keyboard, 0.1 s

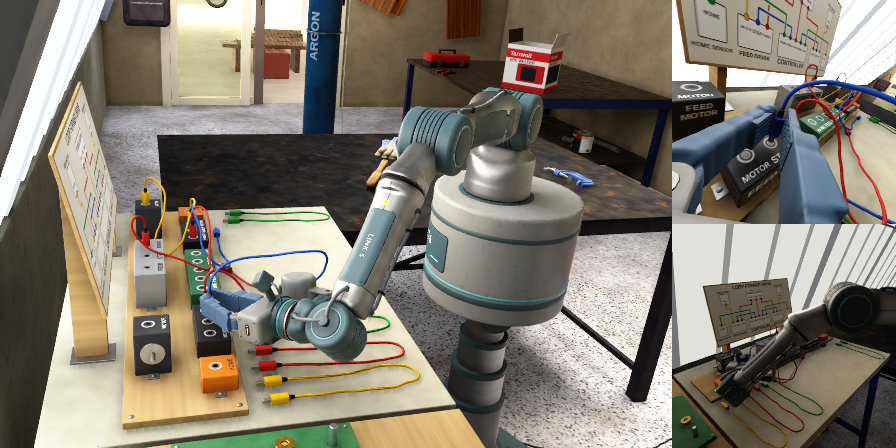R -170 566 999, -83 13 54, 54 -1 84, 11. Base. Camera 655, 3 38 92, 100 -7 0

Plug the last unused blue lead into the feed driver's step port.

> a1 f2 w1 x11
